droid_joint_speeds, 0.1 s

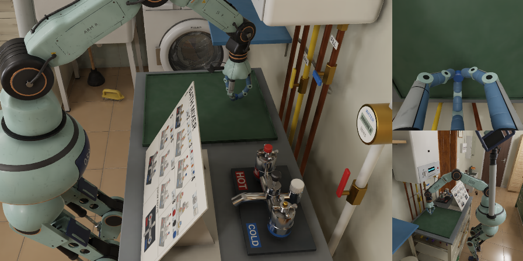R joints -23 50 73 -5 49 -35, 548 242 52, 0 -1 -100, 49 87 -1, 16, tips 0 -14 146, 14 8 145, -15 9 146. Torso joints 269. Base. Camera 349 -807 827, 4 75 -66, 100 -6 0

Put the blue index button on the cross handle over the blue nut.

[0.28, -0.40, 0.68, 0.03, -0.30, -0.28, 0.99, 0.000, 0.000, 0.000, 0.000, 0.000, 0.000, 0.000, 0.000, 0.000, 0.000, 0.000, 0.000, 0.00]
